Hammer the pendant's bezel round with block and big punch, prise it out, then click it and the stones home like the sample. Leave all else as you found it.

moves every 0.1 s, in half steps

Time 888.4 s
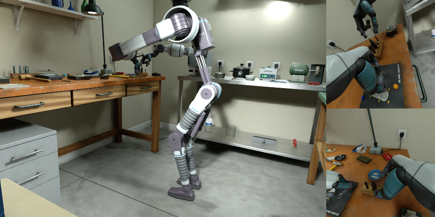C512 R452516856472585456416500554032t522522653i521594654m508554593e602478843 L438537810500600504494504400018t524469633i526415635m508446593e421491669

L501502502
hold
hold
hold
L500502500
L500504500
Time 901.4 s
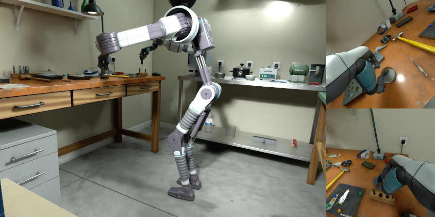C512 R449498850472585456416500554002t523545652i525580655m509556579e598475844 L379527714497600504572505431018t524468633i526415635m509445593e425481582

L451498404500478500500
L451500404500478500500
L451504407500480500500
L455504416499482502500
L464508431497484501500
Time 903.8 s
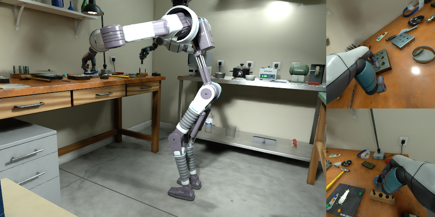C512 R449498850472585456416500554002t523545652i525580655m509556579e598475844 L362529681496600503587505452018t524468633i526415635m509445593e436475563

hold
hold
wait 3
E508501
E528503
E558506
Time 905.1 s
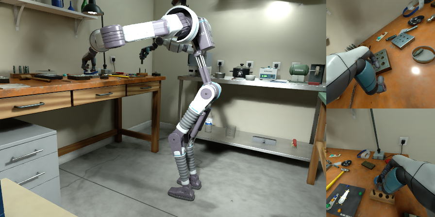C512 R449498850472585456416500554003t523545652i525580655m509556579e598475844 L362529681496600503587505452018t524468633i526415635m509445593e436475563

E644515
E625513
E598510
E564506
hold
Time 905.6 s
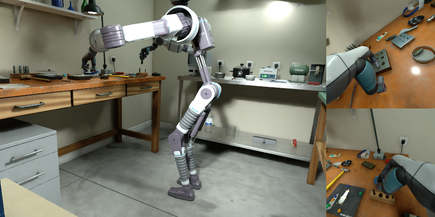C512 R449498850472585456416500554003t523545652i525580655m509556579e598475844 L362529681496600503587505452018t524468633i526415635m509445593e436475563

hold
hold
hold
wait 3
E494500
E481500
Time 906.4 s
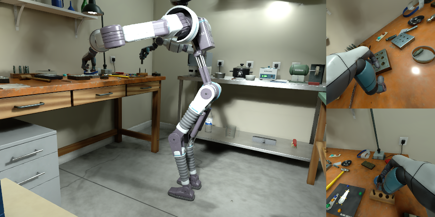C512 R449498850472585456416500554003t523545652i525580655m509556579e598475844 L362529681496600503587505452018t524468633i526415635m509445593e436475563

E460499
E436498
E411496
E389496
E369495
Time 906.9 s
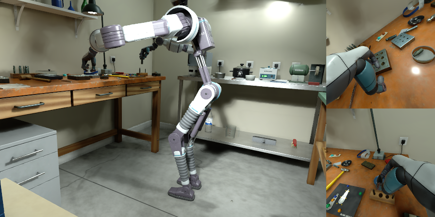C512 R449498850472585456416500554003t523545652i525580655m509556579e598475844 L362529681496600503587505452018t524468633i526415635m509445593e436475563

E351494
E337494
E327494
E322493
E320493
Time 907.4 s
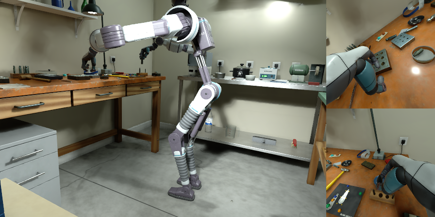C512 R449498850472585456416500554003t523545652i525580655m509556579e598475844 L362529681496600503587505452018t524468633i526415635m509445593e436475563

E322493
E328494
E338494
E352495
E369495
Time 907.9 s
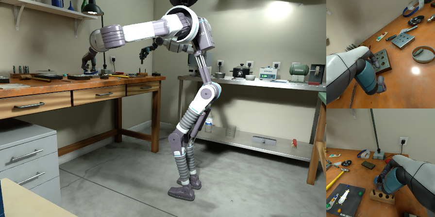C512 R449498850472585456416500554003t523545652i525580655m509556579e598475844 L362529681496600503587505452018t524468633i526415635m509445593e436475563

E389496
E412497
E437498
E463498
hold
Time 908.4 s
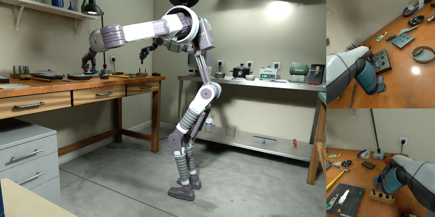C512 R449498850472585456416500554003t523545652i525580655m509556579e598475844 L362529681496600503587505452018t524468633i526415635m509445593e436475563

hold
hold
hold
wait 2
R502492489 L500488500
R501482475 L500474500
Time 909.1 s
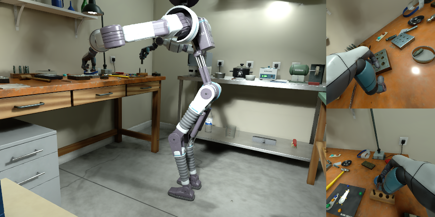C512 R449498849472585456416500554003t523545652i525580655m509556579e599475844 L362528681496600502587505452018t524468633i526415635m509445593e436474563

R503468454500498500500 L504456497
R505458436500496500500 L507444493502498500500
R506446419500496500500 L514428487506498499500
R506442411500496500500 L525418481509498496500
R505446415 L535416472515498495500
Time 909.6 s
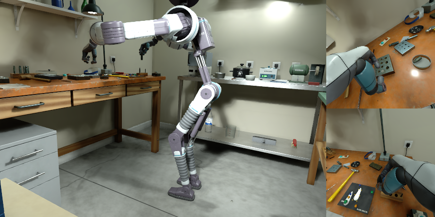C512 R450486831473585455415500552003t523545652i525580655m509556579e599471845 L365511679497600507588506453018t524468633i526415635m509445593e438469558

R503454428500496500500 L544422466519496494500e540454445
R501466447 L548424464521496494500
R501478467 L548426464521496492500
R501488485 L545436468519498492500
L538448474517498494500
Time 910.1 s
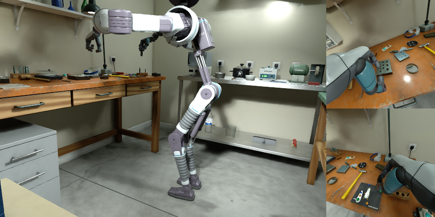C512 R451478818473585455414500551003t523545652i525580655m509556579e596471846 L378491671501597524590509457018t524468633i526415635m509445593e450457543

L525464481513498495500
L516478487507498496500
L507490494504500497500
hold
hold
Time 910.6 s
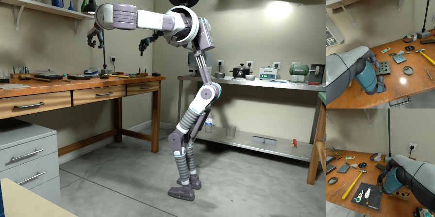C512 R451478818474585455414500551003t523545652i525580655m509556579e596472846 L382485668503595531591510459018t524468633i526415635m509445593e456453539

hold
E502501
E515502
E539503
E571505
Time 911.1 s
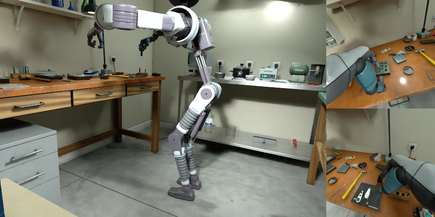C512 R451478819474585455414500551003t523545652i525580655m509556579e596472846 L382485668504595531591510459018t524468633i526415635m509445593e456453539

E603507
Rt502524491i503473489 E629509
E646511
E653512
E650511
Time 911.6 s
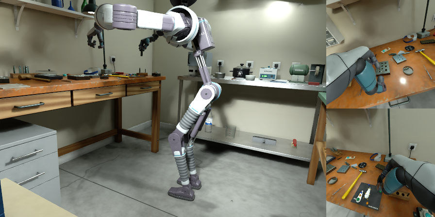C512 R451478819474585455414500551003t522544653i523579654m509556579e596472846 L382485668504595531591510459018t524468633i526415635m509445593e456453539

E637510
E615508
E585506
E550504
hold
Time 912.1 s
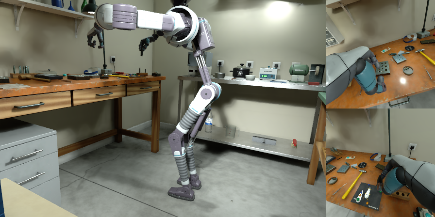C512 R451478819474585455414500551003t522544653i523579654m509556579e596472846 L382485668504595531591510459018t524468633i526415635m509445593e456453539

hold
hold
hold
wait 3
B500500503
B500500508
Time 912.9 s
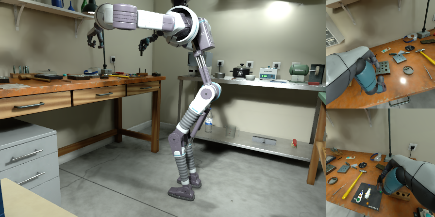C512 R450478818474585455413500550003t522544653i523579654m509556579e595472846 L382485667503595531591510459018t524468633i526415635m509445593e456453538

B500500514
B500500520
B500500526
B500500531
B500500536
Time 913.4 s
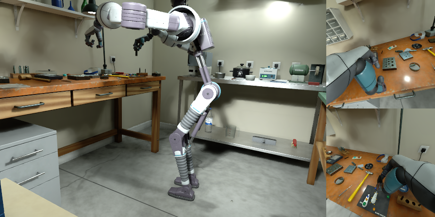C512 R437478807478585452409500542003t522544653i523579654m509556579e581472848 L384485651500595531594510468018t524468633i526415635m509445593e468453530

B500500542
B500500547
B500500552
B500500556
B500500560
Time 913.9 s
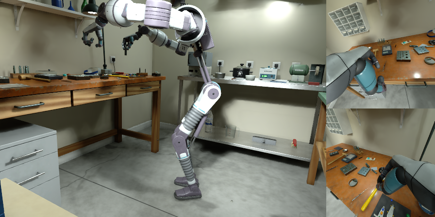C512 R415478781488585449403500523003t522544653i523579654m509556579e549472849 L392485617494595530599510487018t524468633i526415635m509445593e497453516

B500500564
B500500568
B500500572
B500500575
B500500577
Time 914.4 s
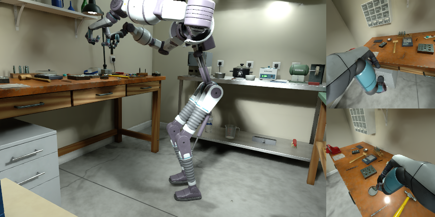C512 R392478738502585448400500497003t522544653i523579654m509556579e505472840 L415485574487595528599510514018t524468633i526415635m509445593e541453504

B500500579
B500500581
B500500583
B500500584
B500500585
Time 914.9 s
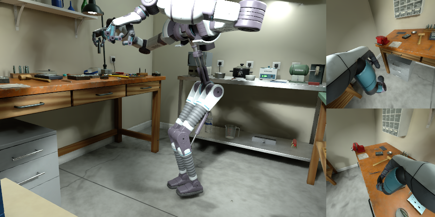C512 R382478682518585451406500466003t522544653i523579654m509556579e458472815 L454485533479595522590510543018t524468633i526415635m509445593e595453507

B500500586
B500500586
B500500585
B500500583
B500500582
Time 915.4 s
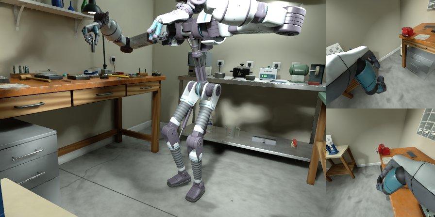C512 R390478625533585460422500438003t522544653i523579654m509556579e419472775 L505485507472595514571510570018t524468633i526415635m509445593e648453527

B500500581
Rt502525491i505474491 B500500580
B500500577
B500500574
B500500570
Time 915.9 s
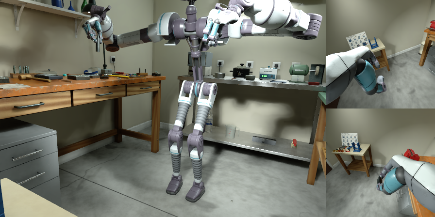C512 R413478577543585471443500418003t521544653i526579655m509556579e397472728 L558485498469595506548510587018t524468633i526415635m509445593e689453559

B500500567
B500500564
B500500560
B500500555
Rt505525490i502474490 B500500550
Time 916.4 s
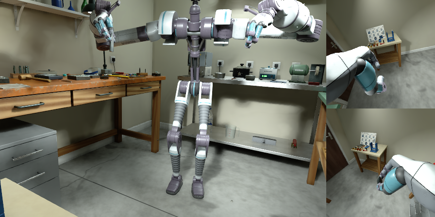C512 R439478546549585481464500407003t520544653i526579655m509556579e390472688 L599485502469595499527510596018t524468633i526415635m509445593e713453592

B500500545
B500500541
B500500536
B500500530
B500500524
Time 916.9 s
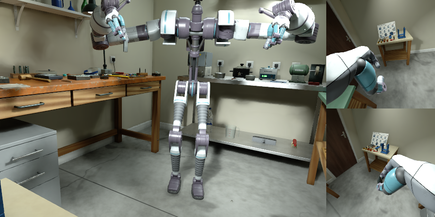C512 R459478531551585488477500403003t520544653i523579654m509556579e390472663 L623485509469595494513510599018t524468633i526415635m509445593e724453616

B500500518
Rt506526490i504475491 B500500513
B500500507
hold
hold
